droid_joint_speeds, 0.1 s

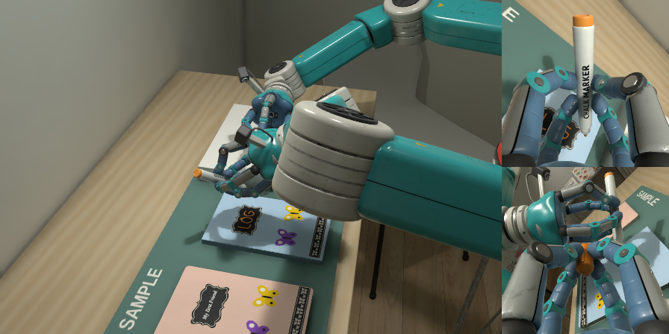R joints 81 46 -93 73 22 56 -118, 535 -44 136, -8 100 -1, -1 -1 -100, 8, tips 0 -11 122, 11 0 123, 0 10 123, -10 0 123. L joints 104 33 -96 104 -132 82 103, 563 70 111, 78 12 -61, 62 -5 78, 16, tips 0 14 122, 16 0 121, 0 -16 122, -14 0 122. Torso joints 361. Camera 297 727 625, 26 -78 -57, -95 -32 0

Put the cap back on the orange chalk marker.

[0.00, 0.00, 0.00, 0.00, 0.00, 0.00, 0.00, 1.00, 0.000, 0.000, 0.000, 0.000, 0.000, 0.010, 0.000, 0.000, 0.000, 0.000, 0.000, 0.000, -0.05, 0.01, 0.26, -0.06, 0.32, 0.16, 0.36, 0.99, 0.000, 0.000, 0.000, 0.000, 0.000, 0.000, 0.000, 0.000, 0.000, 0.000, 0.000, 0.000, 0.000]
